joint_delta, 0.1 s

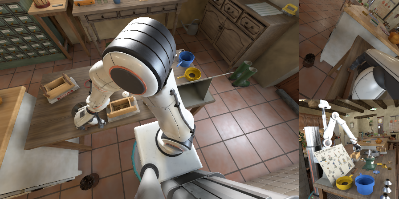R joints -51 17 131 -85 -25 66, 287 443 19, 0 1 -100, 1 100 1, 77, tips 21 -2 176, 21 131 178, 9 62 100, -14 57 89, -30 56 81. Torso joints 451. Base. Camera 2 139 739, 46 -13 -88, -27 -96 0

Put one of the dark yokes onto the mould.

R501505502519498479485t500512501i501492501m500500496r500500496l501501497 B500500500
